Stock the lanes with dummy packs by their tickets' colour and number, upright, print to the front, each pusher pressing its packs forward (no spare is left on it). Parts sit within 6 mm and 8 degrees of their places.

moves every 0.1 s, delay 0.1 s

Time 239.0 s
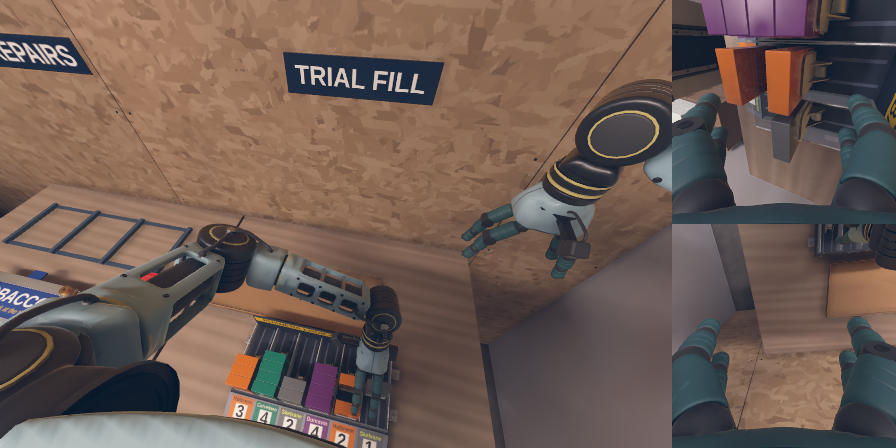C549 R573585309500600500405500530112t519434631i519566631m481566631r481434631e619543248 L519665279491592462519539590112t519566631i519434631m481434631r481566631e453588310 E517549

L506461532
L508458539
L509457542
L508459541
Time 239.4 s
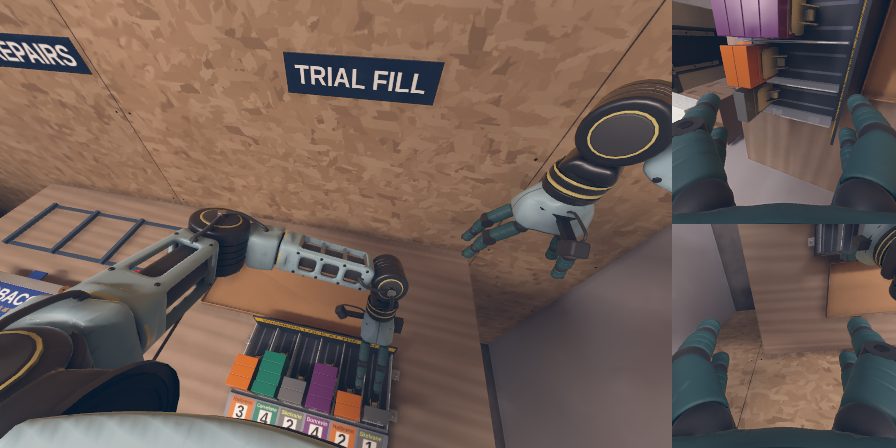C549 R573585309500600500405500530112t519434631i519566631m481566631r481434631e619543248 L522654289492592462520539590112t519566631i519434631m481434631r481566631e452583312 E517549

L507463537
L505472529
L504481519
L501490510
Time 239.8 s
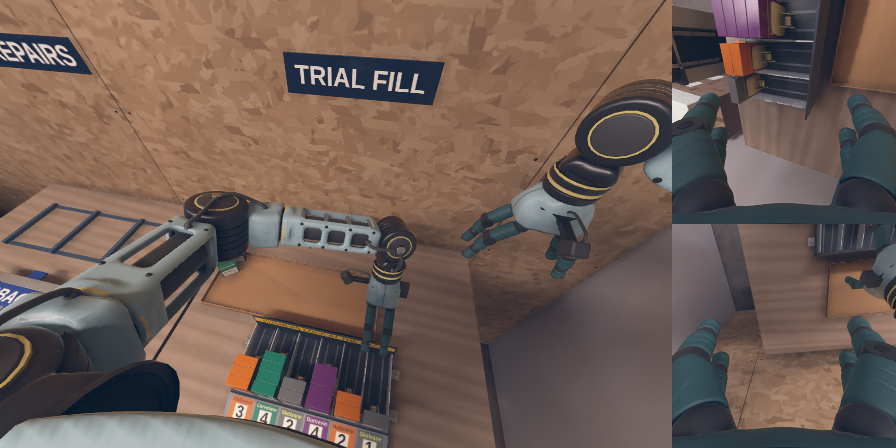C549 R573585308500600500405500530112t519434631i519566631m481566631r481434631e618543248 L524642301491592462520539590112t519566631i519434631m481434631r481566631e454576315 E517549

hold
hold
hold
hold
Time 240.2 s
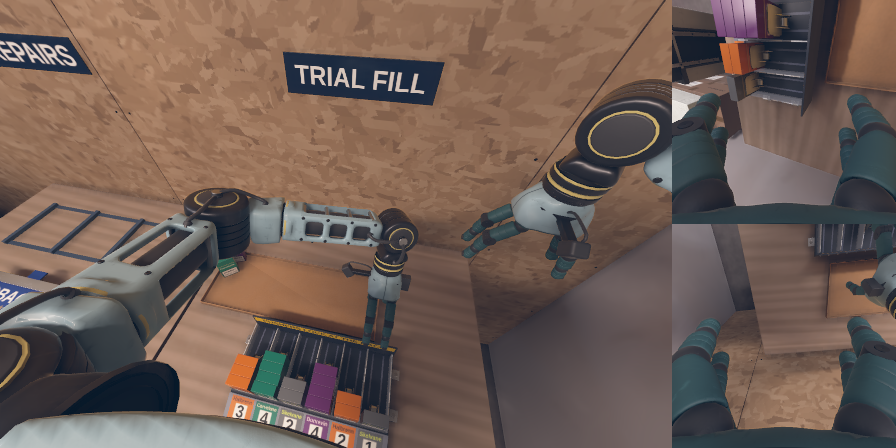C549 R573585308500600500405500530112t519434631i519566631m481566631r481434631e619543248 L525640303491592462520539590112t519566631i519434631m481434631r481566631e454575315 E517549

hold
hold
hold
hold
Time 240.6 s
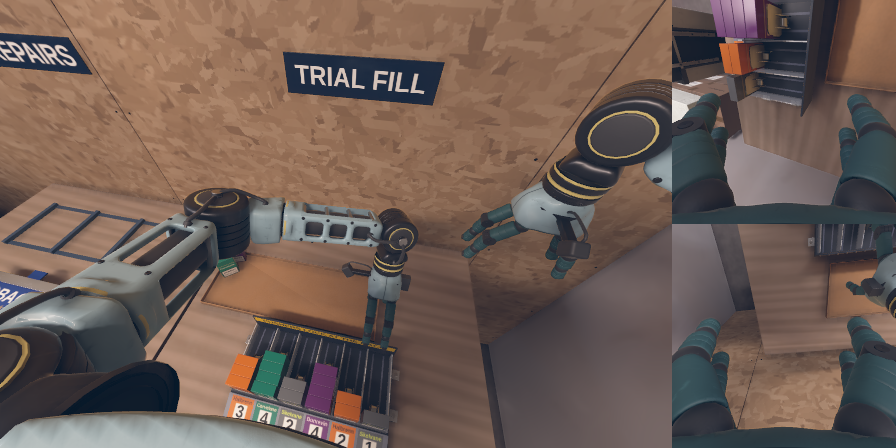C549 R573585308500600500405500530112t519434631i519566631m481566631r481434631e619543248 L525640303491592462520539590112t519566631i519434631m481434631r481566631e454575315 E517549

hold
hold
hold
hold
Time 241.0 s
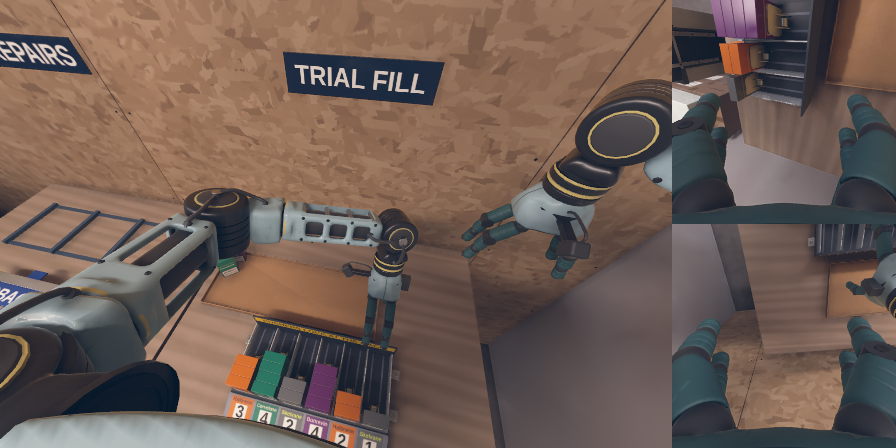C549 R573585308500600500405500530112t519434631i519566631m481566631r481434631e619543248 L525640303491592462520539590112t519566631i519434631m481434631r481566631e454575315 E517549

done
